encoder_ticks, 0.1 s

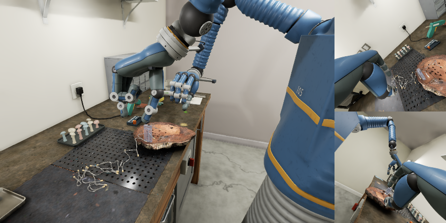R joints 121 11 -5 104 -99 83 16, 568 -104 138, 6 70 -71, 6 71 71, 46, tips 26 39 198, 37 111 199, 7 111 199, -22 111 193. L joints 152 15 20 127 62 37 -73, 636 246 215, 10 20 -98, -99 2 -10, 28, tips 26 -37 198, 27 -113 200, 11 -69 119, -18 -64 106. Torso joints 335. Camera 370 699 439, 31 -87 -39, -94 -33 0
3425,2170,1986,3234,919,2998,2227,46,26,39,198,37,111,199,7,111,199,-22,111,193,3776,2221,2277,3497,2751,2468,1220,28,26,-37,198,27,-113,200,11,-69,119,-18,-64,106,335

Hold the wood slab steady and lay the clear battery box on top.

done
